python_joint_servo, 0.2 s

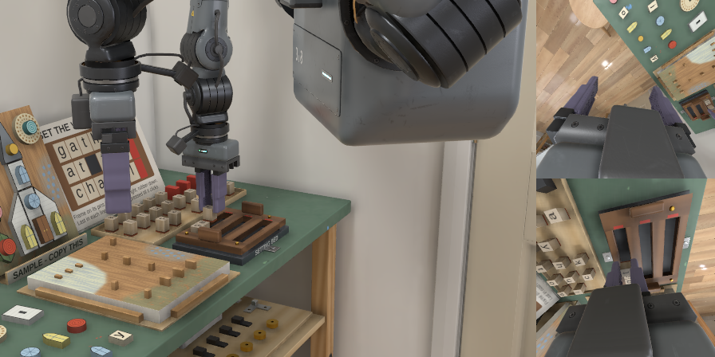R joints -24 121 -55 124 -6 -6 -123, 147 -534 67, 0 0 -100, -78 63 0, 19. L joints 138 -7 -122 119 -35 26 -146, 318 -46 268, 0 0 -100, 0 -100 0, 94. Torso joints 592. Base. Camera 319 927 587, -18 -94 -31, -98 19 0
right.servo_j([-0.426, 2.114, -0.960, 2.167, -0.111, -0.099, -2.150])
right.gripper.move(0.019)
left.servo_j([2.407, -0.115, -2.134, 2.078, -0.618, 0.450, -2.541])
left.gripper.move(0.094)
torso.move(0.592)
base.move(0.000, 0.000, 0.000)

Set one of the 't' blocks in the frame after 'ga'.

right.servo_j([-0.427, 2.109, -0.958, 2.166, -0.112, -0.103, -2.149])
right.gripper.move(0.000)
